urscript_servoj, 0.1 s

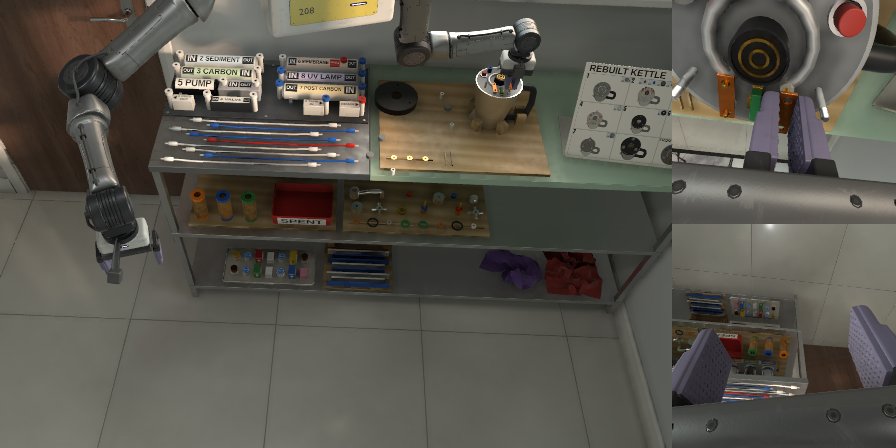R joints 33 62 -36 82 67 -87 8, 490 -539 365, 0 0 -100, 0 -100 0, 94. L joints -18 2 80 101 18 -99 86, -3 598 205, 0 0 -100, 30 95 0, 12. Torso joints 694. Base. Camera 1278 -337 1456, -57 17 -80, 26 97 2
servoj([0.5769, 1.0866, -0.6279, 1.4263, 1.1727, -1.5196, 0.1438]) # right
rq_move(0) # right
servoj([-0.3086, 0.0360, 1.3981, 1.7603, 0.3108, -1.7338, 1.4991]) # left
rq_move(223) # left
set_torso([0.694])
set_base([0.000, 0.000, 0.0000])

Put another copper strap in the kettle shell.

servoj([-0.3072, 0.0348, 1.3963, 1.7496, 0.3084, -1.7216, 1.4964]) # left
rq_move(231) # left
set_base([0.000, 0.000, 0.0001])
